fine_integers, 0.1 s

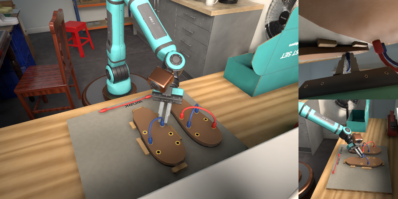R 797 81 60, 73 -42 -54, 50 87 0, 12. Camera 1247 -95 533, -75 21 -62, 27 96 0
79699,8131,5988,5593,20887,-2994,1194

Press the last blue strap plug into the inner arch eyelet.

79770,8182,5760,5587,20877,-2998,2594
